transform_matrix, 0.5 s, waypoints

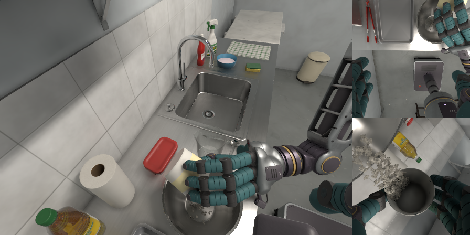R 861 152 259, 86 50 -1, -34 59 73, 95, tips 0 -64 232, 37 56 235, 0 59 234, -37 52 234. L 657 318 458, 0 0 -100, 0 -100 0, 202, tips 0 120 232, 37 -117 234, 0 -117 234, -37 -117 234. Camera 797 333 704, 32 -58 -75, -91 -42 -7
right matrix: -0.374 -0.337 0.864 0.861 0.632 0.589 0.503 0.152 -0.679 0.734 -0.007 0.259; gripper: 0.095; thumb: 0.000 -0.064 0.232; index: 0.037 0.056 0.235; middle: 0.000 0.059 0.234; ring: -0.037 0.052 0.234
left matrix: 1.000 0.001 -0.001 0.657 0.001 -1.000 -0.001 0.318 -0.001 0.001 -1.000 0.458; gripper: 0.202; thumb: 0.000 0.120 0.232; index: 0.037 -0.117 0.234; middle: 0.000 -0.117 0.234; ring: -0.037 -0.117 0.234

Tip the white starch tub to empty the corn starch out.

right matrix: -0.170 -0.469 0.867 0.839 0.407 0.767 0.495 0.159 -0.897 0.437 0.061 0.272; gripper: 0.080; thumb: 0.000 -0.055 0.231; index: 0.037 0.051 0.234; middle: 0.000 0.055 0.234; ring: -0.037 0.047 0.234
left matrix: 1.000 0.001 0.000 0.657 0.001 -1.000 0.000 0.318 0.000 0.000 -1.000 0.458
